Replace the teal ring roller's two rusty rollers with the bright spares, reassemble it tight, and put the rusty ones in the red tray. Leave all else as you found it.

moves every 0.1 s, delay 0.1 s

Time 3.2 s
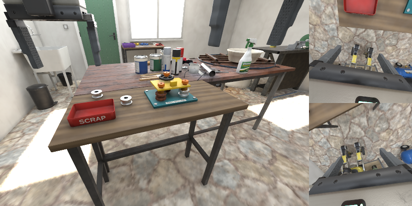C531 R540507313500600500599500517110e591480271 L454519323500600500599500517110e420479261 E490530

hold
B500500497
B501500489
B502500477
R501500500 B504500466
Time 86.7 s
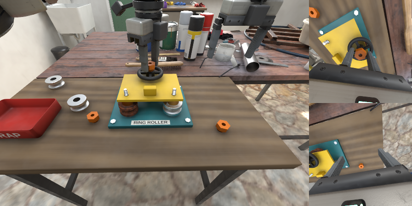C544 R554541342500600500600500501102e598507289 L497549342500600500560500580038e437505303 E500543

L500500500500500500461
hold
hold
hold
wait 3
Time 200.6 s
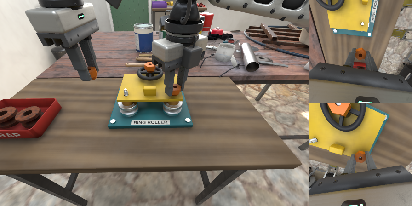C544 R513555320500600500591500540029e582511300 L462542319500600500488500401028e403490278 E500543

R500500500500552500500e500489496
R500500500500553500500
R500500500500552500500
R500500500500552500500e499489496
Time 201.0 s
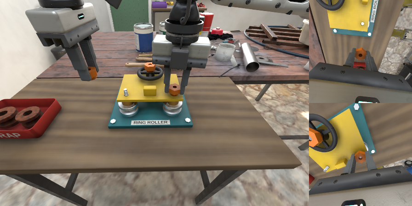C544 R513555320500600500593500463029e582507298 L462542319500600500488500401028e403490278 E500543

R500500500500553500500
R500500500500553500500
R500500500500552500500e498489495
R500500500500552500500
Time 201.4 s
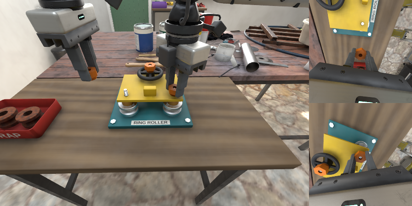C544 R513555320500600500539500408029e582502296 L462542319500600500488500401028e403490278 E500543

R500500500500552500500
R500500500500553500500e497487494
R500500500500553500500
R500500500500552500500
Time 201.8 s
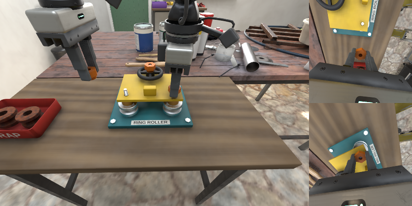C544 R514555320500600500460500408029e581497294 L462542319500600500488500401028e403490278 E500543

R500500500500552500500
R500500500500553500500e496487493
R500500500500553500500
R500500500500552500500
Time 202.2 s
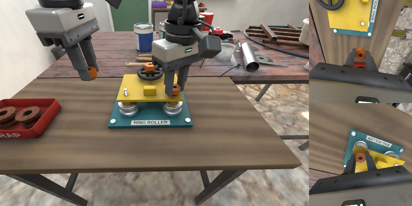C544 R514555320500600500407500465029e579492291 L462542319500600500488500401028e403490278 E500543

R500500500500552500500e494485491
R500500500500552500500
R500500500500552500500
R500500500500553500500
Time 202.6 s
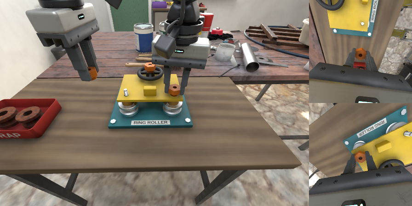C544 R513555320500600500409500542029e576486287 L462542319500600500488500401028e403490278 E500543

R500500500500553500500e490485489
R500500500500552500500
R500500500500552500500
R500500500500552500500
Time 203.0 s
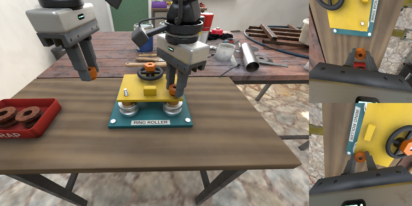C544 R513555320500600500467500594029e572479282 L462542319500600500488500401028e403490278 E500543

R500500500500552500500
R500500500500541500500
R500500500501520500500
hold
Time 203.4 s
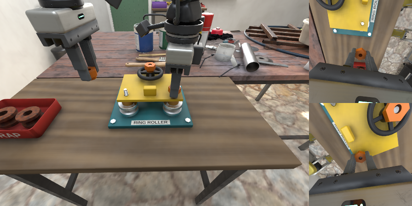C544 R513555320500600500523500597029e567475279 L462542319500600500488500401028e403490278 E500543

hold
R500500500500499500510
hold
hold
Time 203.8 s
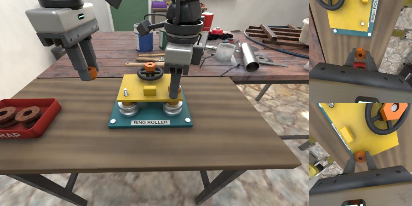C544 R513555320500600500523500597039e567475279 L462542319500600500488500401028e403490278 E500543

hold
R500500500501496500500
R500500500500478500500
R500500500500458500500
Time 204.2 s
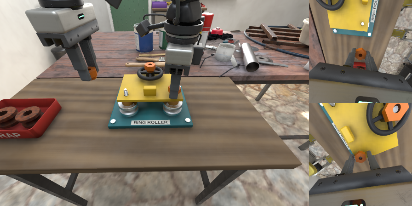C544 R513555320500600500509500600039e569476280 L462542319500600500488500401028e403490278 E500543

R500501501500449500500
R500500500500448500500e511513510
R500500500500447500500
R500500500500447500500
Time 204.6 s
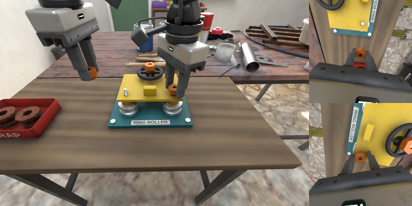C544 R513555320500600500435500576039e574482285 L462542319500600500488500401028e403490278 E500543

R500500500500448500500
R500500500500448500500
R500500500500447500500e507512508
R500500500500447500500
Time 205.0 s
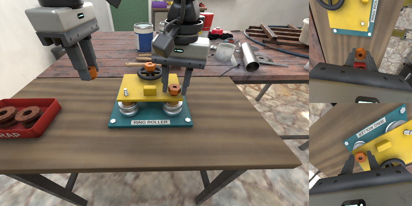C544 R513555320500600500400500506039e578489289 L462542319500600500488500401028e403490278 E500543

R500500500500447500500
R500501500500447500500
R500500500500448500500e504511506
R500500500500448500500
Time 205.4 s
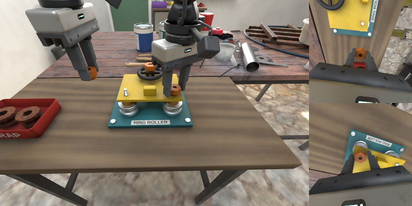C544 R513555320500600500426500432039e580494292 L462542319500600500488500401028e403490278 E500543

R500500500500447500500
R500501500500447500500
R500500500500447500500e503510505
R500500500500447500500
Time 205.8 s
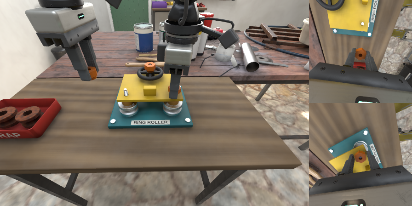C544 R513555320500600500498500400039e581500295 L462542319500600500488500401028e403490278 E500543

R500500500500448500500
R500501500500448500500
R500500500500447500500e501509503
R500500500500447500500
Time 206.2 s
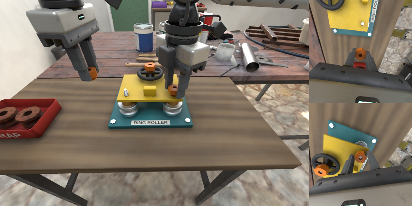C544 R513555320500600500571500429039e582505297 L462542319500600500488500401028e403490278 E500543

R500500500500447500500
R500500500500447500500
R500500500500447499500e499508504
R500500500500451499500
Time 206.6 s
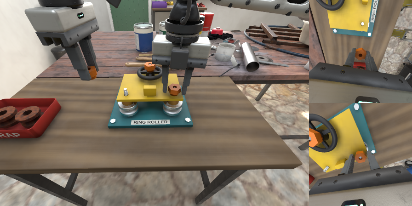C544 R514555320500600500600500502039e582509299 L462541319500600500488500401028e403490278 E500543

R500500500500470500500
R500501500500490500500
R500500500
R500500500500500500461
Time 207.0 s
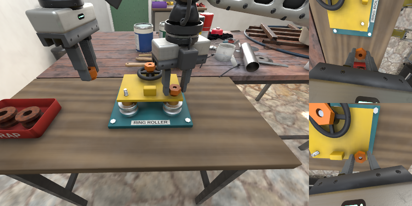C544 R513555320500600500596500529039e582511300 L462542319500600500488500401028e403490278 E500543

hold
hold
hold
R500500500500504500500
R500500500500523500500
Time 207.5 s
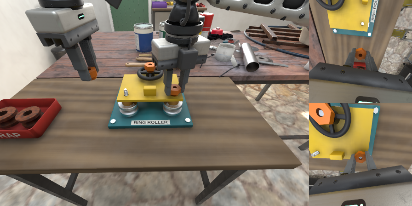C544 R513555320500600500596500528029e582511300 L462542319500600500488500401028e403490278 E500543

R500500500500543500500e500490496
R500500500500551500500
R500500500500553500500
R500500500500553500500
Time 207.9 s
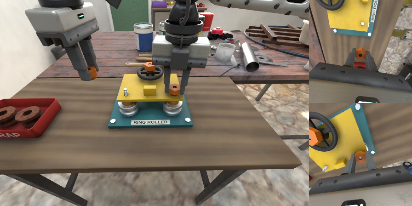C544 R514555320500600500594500466029e582507298 L462542319500600500488500401028e403490278 E500543

R500500500500553500500e500488495
R500500500500553500500
R499500500500553500500
R499500500500553500500
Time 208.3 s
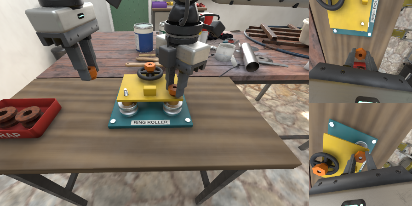C544 R514555320500600500540500408029e582502296 L462542319500600500488500401028e403490278 E500543

R499500500500553500500e498487494
R499500500500553500500
R499500500500553500500
R499500500500553500500
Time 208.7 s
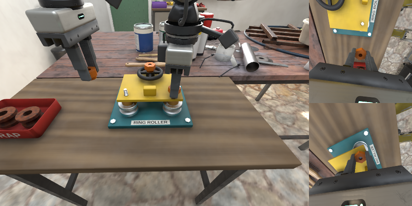C544 R514555320500600500462500408029e581497294 L462542319500600500488500401028e403490278 E500543

R499500500500553500500e496486492
R499500500500553500500
R500500500500553500500
R500500501500553500500
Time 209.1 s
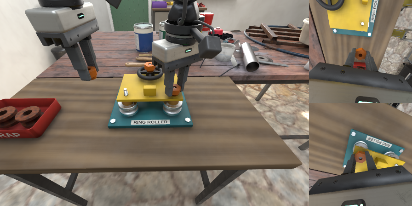C544 R513555320500600500407500464029e579491291 L462541319500600500488500401028e403490278 E500543

R500500501500553500500e493485491
R500500501500554500500
R500500501500554500500
R500500500500553500500
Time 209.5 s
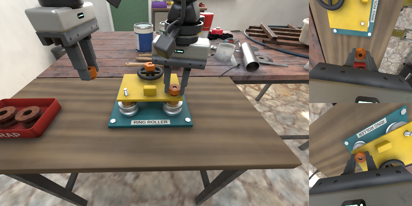C544 R513555320500600500410500543029e576485287 L462541319500600500488500401028e403490278 E500543

R500500500500553500500
R500500500500553500500
R500500500500553500500e486483488
R500500500500553500500
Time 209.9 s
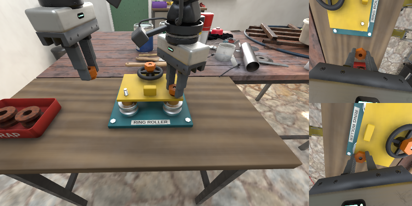C544 R513555320500600500469500595029e571479282 L462541319500600500488500401028e403490278 E500543

R500500500500549500500
R500500500500530500500
R500500500500511500500
hold
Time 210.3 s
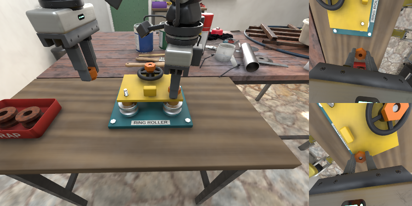C544 R513556320500600500526500597029e567475279 L462542319500600500488500401028e403490278 E500543

hold
R500500500500499500510
hold
hold
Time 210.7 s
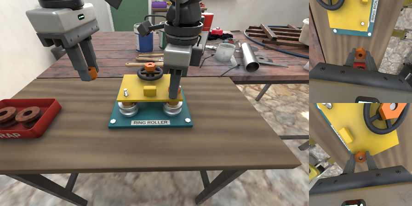C544 R513556320500600500526500597039e567475279 L462542319500600500488500401028e403490278 E500543

hold
R500500500500497500500
R500500500500479500500
R500500500500460500500
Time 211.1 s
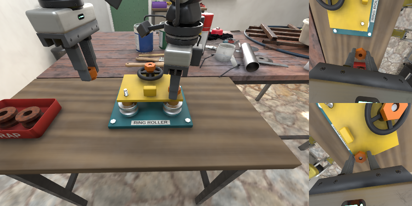C544 R513556320500600500513500599039e569476280 L462542319500600500488500401028e403490278 E500543

R500500500500452500500
R500500500500450500500
R500500500500450500500
R500500500500450500500
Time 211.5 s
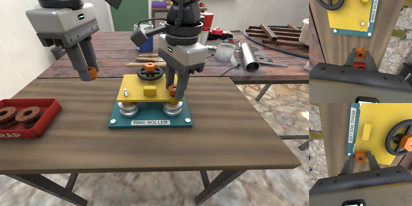C544 R513556320500600500442500581039e574483285 L462542319500600500488500401028e403490278 E500543

R500500500500450500500
R500500500500451500500e506511507
R500500500500451500500
R500500500501450500500
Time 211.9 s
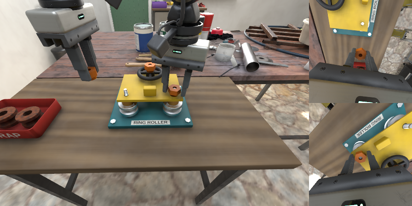C544 R513555320500600500402500519039e577488289 L462542319500600500488500401028e403490278 E500543

R500500500500450500500
R500500500500450500500
R500500500500450500500
R500500500500450500500e503510505
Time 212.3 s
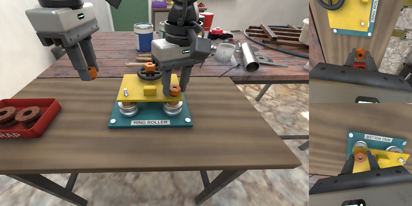C544 R513555320500600500416500445039e580494292 L462542319500600500488500401028e403490278 E500543

R500500500500451500500
R500500500500451500500
R500501500500450500500
R500501500500450500500e502509505
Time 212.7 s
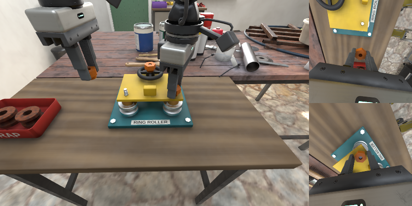C544 R513555320500600500477500403039e581499295 L462541319500600500488500401028e403490278 E500543

R500500500500450500500
R500500500500450500500
R500500500500450500500
R500500500500454500500
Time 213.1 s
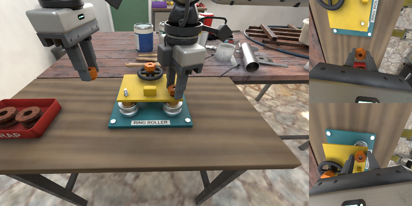C544 R513556320500600500550500414039e582504297 L462542319500600500488500401028e403490278 E500543

R500500500500472500500
R500500500500490500500
hold
R500500500500500500461
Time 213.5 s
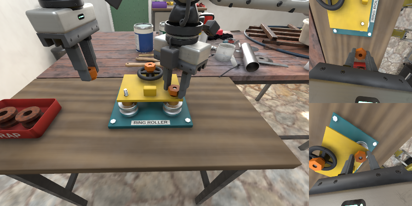C544 R513556320500600500571500429039e582506298 L462542319500600500488500401028e403490278 E500543

hold
hold
hold
R500500500500504500500e499496498
R500500500500522500500e499492497
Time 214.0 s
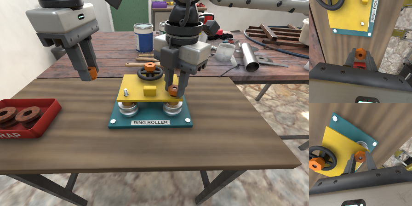C544 R513556320500600500570500429029e582505297 L462542319500600500488500401028e403490278 E500543

R500500500500541500500
R500500500500549500500
R500500500500551500500
R500500500500551500500e497488494
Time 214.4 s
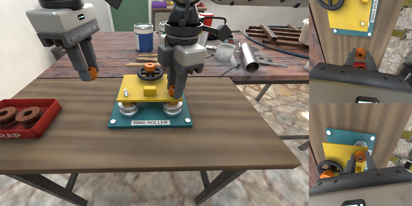C544 R513556320500600500517500402029e582502296 L462542319500600500488500401028e403490278 E500543

R500500500500551500500
R500500500500551500500
R500500500500551500500e497487494
R500500500500552500500
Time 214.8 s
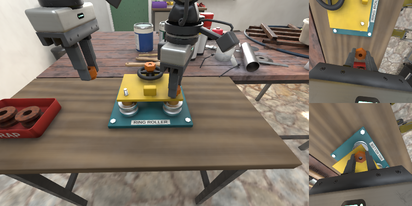C544 R513555320500600500443500418029e580496293 L462542319500600500488500401028e403490278 E500543

R500500500500552500500
R500500500500551500500
R500500500500548500500e495487492
R500500500500537500500
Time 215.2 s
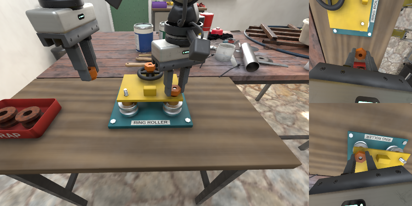C544 R513556320500600500402500482029e579491290 L462542319500600500488500401028e403490278 E500543

R500500500500524500500
R500500500500518500500
R500500500500516500500
R500500500500516500500
